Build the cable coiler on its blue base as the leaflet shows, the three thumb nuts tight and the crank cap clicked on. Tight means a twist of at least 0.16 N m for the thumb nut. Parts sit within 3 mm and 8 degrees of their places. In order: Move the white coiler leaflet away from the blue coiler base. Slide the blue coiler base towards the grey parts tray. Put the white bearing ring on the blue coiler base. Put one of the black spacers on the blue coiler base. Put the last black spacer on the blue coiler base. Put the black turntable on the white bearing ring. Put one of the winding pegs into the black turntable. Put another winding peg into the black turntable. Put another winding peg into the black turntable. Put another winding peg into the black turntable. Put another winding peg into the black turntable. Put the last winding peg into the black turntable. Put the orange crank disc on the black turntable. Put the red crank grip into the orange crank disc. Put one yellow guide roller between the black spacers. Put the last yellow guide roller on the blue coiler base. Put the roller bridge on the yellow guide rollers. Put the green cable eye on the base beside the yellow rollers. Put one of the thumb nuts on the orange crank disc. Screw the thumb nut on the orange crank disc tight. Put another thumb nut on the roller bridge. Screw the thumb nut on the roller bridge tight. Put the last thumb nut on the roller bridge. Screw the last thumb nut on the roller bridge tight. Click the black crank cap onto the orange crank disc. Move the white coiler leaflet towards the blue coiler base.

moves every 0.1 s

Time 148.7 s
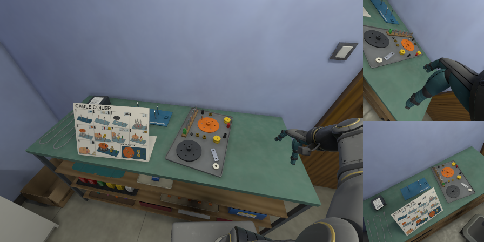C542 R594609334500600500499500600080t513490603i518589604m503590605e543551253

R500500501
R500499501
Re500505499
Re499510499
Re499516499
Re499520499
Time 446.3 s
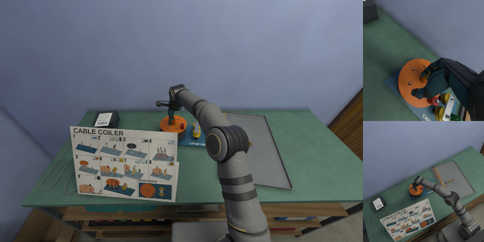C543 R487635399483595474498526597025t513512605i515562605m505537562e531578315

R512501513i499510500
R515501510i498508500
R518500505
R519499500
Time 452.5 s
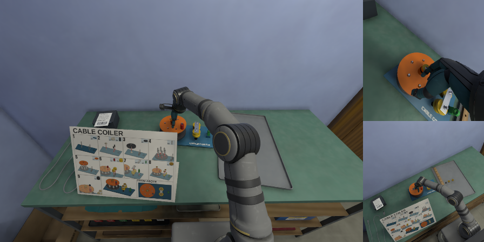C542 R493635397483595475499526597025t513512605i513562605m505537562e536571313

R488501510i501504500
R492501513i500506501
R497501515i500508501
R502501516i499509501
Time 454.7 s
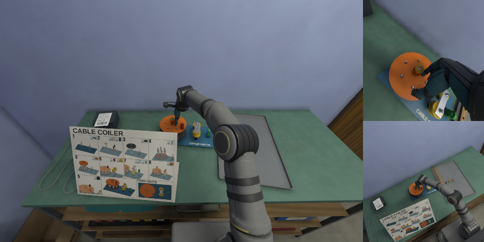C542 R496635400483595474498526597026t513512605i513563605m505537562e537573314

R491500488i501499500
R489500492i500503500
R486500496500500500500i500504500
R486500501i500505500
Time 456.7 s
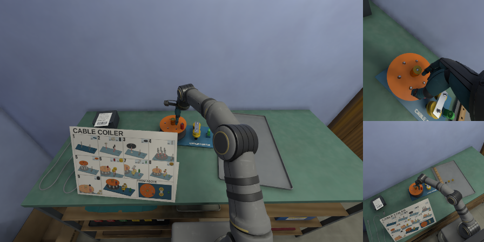C542 R498633401483595474499526597027t513512605i513567605m505537562e537573315

R505485500500497499500
R501491502502493499500
R498497504503487498500
R495500505505482498500
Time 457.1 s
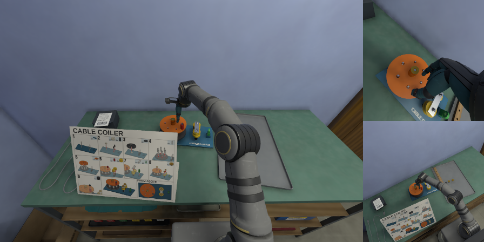C542 R499630401485596475493525597027t513512605i512566605m505537562e538573315

R494501506506478498500
R493502506506476498500
R493502506507476498500
R493502506507476498500
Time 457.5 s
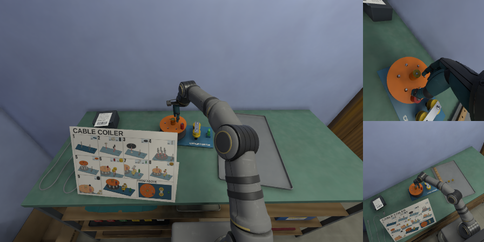C542 R497630403493597477474520594027t513512605i512566605m505537562e539576317

R493502506507476499500e508511508
R493501505507476500500e508512509
R493502505507476500500
R494501506507476501500
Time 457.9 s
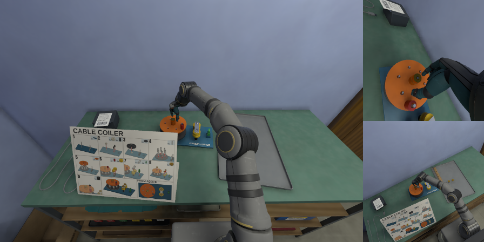C543 R493633404500599485448513584027t513512605i512566605m505537562e539581318

R494502505507476501500
R495502505507476501500
R497503503507476502500
R498504501507476502500
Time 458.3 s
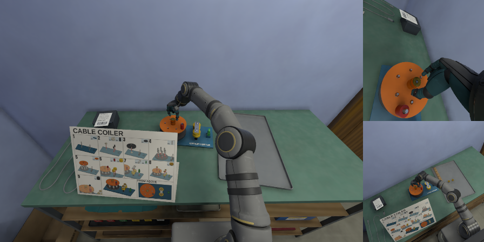C542 R493632407502600492427507568027t513512605i512566605m505537562e542584322

R500506500506478503500
R501508500506481503500
R501511500504487502500
R501512499
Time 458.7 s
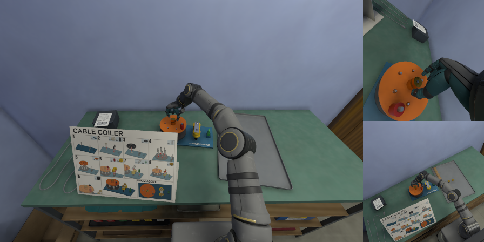C542 R492634407500600499414501551027t513512605i512566605m505537562e544587323

R500509499
hold
R500502500
hold
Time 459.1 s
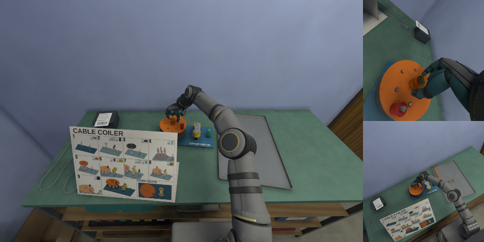C542 R492637407500600500413500549027t513512605i512566605m505537562e545588324

R501500500
hold
Rt500503500i500497500
Rt500505500i500495500
hold
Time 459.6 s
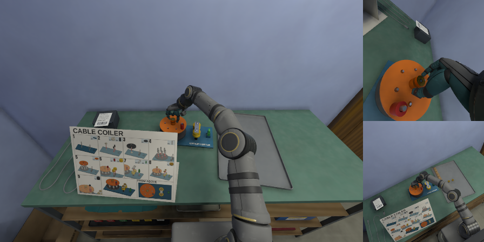C542 R492637407500600500413500549024t513514605i512564605m505537562e545588324

Rt500505500i500495500
Rt500504500i500496500
Rt500505500i500496500
Rt500505500i500496500
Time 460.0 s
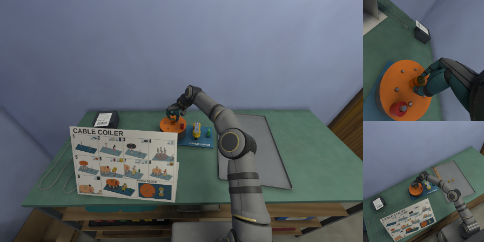C542 R492637407500600500413500549016t513520605i513559605m505537562e545588324

Rt500505500i500496500
Rt500505500i500500501
Rt499505500i500501500
Rt500505499i501494499
R500500500t501515495i502482495m500500498
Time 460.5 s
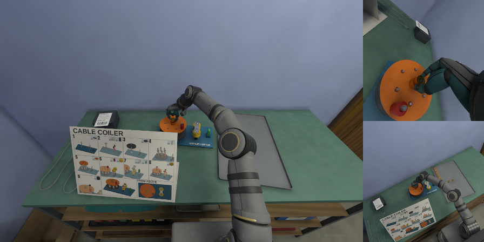C542 R492637407500600500413500549011t513524605i513558606m505537562e545588324

Rt502525489i504473489m500500497
Rt503528487i505472487
Rt503529487i505472487m500500497
Ri503472488
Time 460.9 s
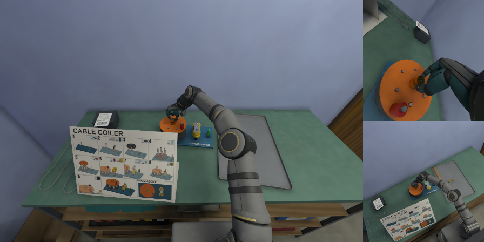C542 R492637407500600500413500549008t512525604i512555605m505537559e545588324

Rm500500497
Ri505473488
hold
Rm500500498
hold
R501499500500504500500
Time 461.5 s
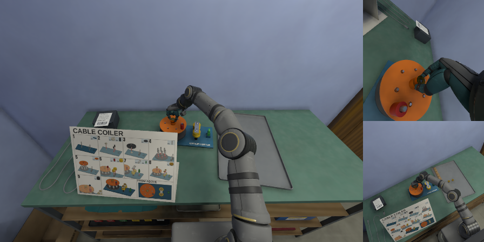C542 R492637407500600500413500549008t512525604i513555605m505537555e545588324

R501499500500510500500t505529487m500500498
R501499500500519500500
R501499500500527500500
R500499500500532500500
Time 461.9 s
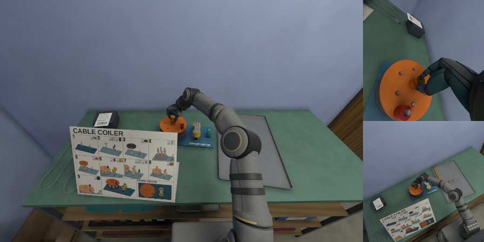C542 R492637407500600499425501566008t512525604i514555605m505537553e545583321

R500499500500535500500
R500500500500535500500
R501499500500536500500
R501499500501536500500
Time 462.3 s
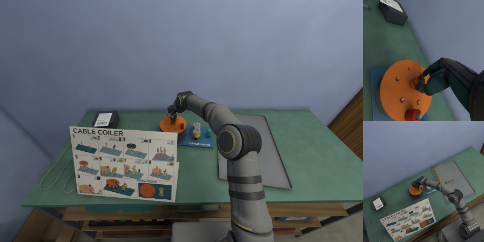C542 R492637407500600499450501587008t512525604i514555605m505537553e540575316

R501499500501536500500
R501499500501536500500
R501499501500536500500
R501499501500536500500
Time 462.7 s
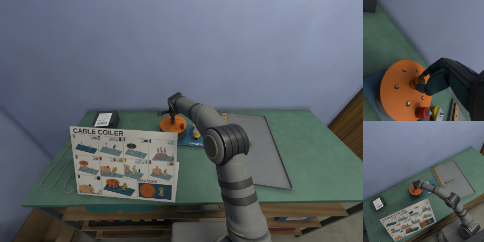C542 R492637407500600499491501600008t512525604i514555605m505537553e530571312

R501499501500536499500
R501499500501536499500t506528487m500501499
R501499500501536499500
R501499500501536500500
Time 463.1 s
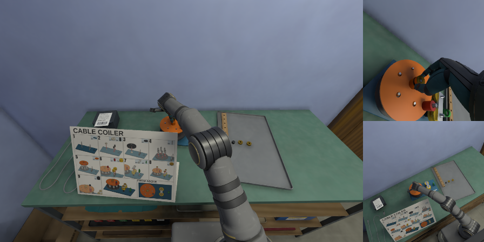C542 R492637407500600499529501596009t513525604i514555605m505538553e521574311

R501499500500535500500
R501499500500531500500
R501499500500526499500t508529487
R501499500500517499500
